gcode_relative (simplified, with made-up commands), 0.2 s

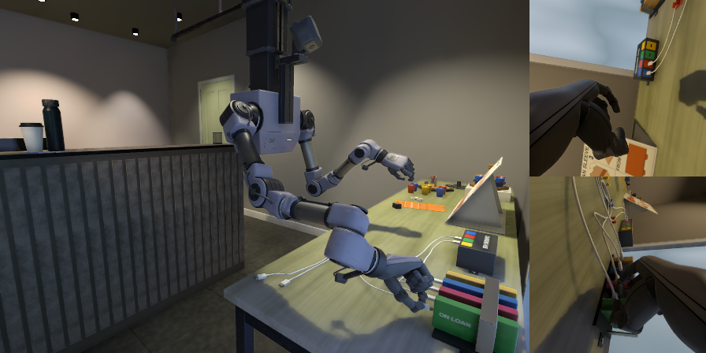R 718 -294 862, 73 2 -68, 12 98 16, 2, tips 15 33 109, 22 55 110, 5 45 62, -12 43 56, -28 40 51. L 514 349 1030, 47 50 -73, -84 51 -18, 15, tips 15 -26 108, 23 -67 109, 5 -44 74, -11 -40 66, -27 -38 60. Base. Camera 805 -929 1239, -65 74 -16, 75 66 0

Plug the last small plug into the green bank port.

T1 G91 G1 X3.0 Y0.1 Z0.1 A0.0 B0.0 C0.0 S0.0
